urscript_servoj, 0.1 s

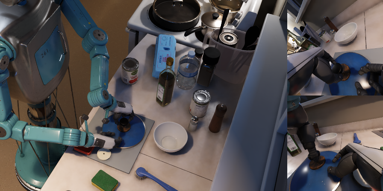R joints 3 17 -9 98 47 -41 30, 479 -145 38, 18 76 -62, 97 -22 0, 9, tips 18 30 124, 16 63 124, 7 44 72. L joints 66 -21 -87 47 29 -96 111, 491 -82 79, 0 0 -100, -75 -67 0, 22, tips 14 -22 124, 15 -74 125, 6 -44 69. Torso joints 444. Camera 814 -1000 1448, -16 61 -77, 94 33 6
servoj([0.0502, 0.3010, -0.1638, 1.7101, 0.8142, -0.7126, 0.5189]) # right
rq_move(232) # right
set_thumb([0.018, 0.030, 0.124]) # right
set_index([0.016, 0.063, 0.124]) # right
set_middle([0.007, 0.044, 0.072]) # right
servoj([1.1600, -0.3659, -1.5099, 0.8176, 0.5032, -1.6817, 1.9324]) # left
rq_move(197) # left
set_thumb([0.014, -0.022, 0.124]) # left
set_index([0.015, -0.074, 0.125]) # left
set_middle([0.006, -0.044, 0.069]) # left
set_torso([0.444])

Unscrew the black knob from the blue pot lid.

servoj([0.0506, 0.2966, -0.1687, 1.6974, 0.8083, -0.7117, 0.5156]) # right
rq_move(221) # right
set_thumb([0.015, 0.027, 0.124]) # right
set_index([0.016, 0.067, 0.126]) # right
servoj([1.1607, -0.3686, -1.5082, 0.8117, 0.5051, -1.6798, 1.9301]) # left
rq_move(188) # left
set_thumb([0.009, -0.019, 0.124]) # left
set_index([0.021, -0.075, 0.125]) # left
set_middle([0.006, -0.044, 0.068]) # left
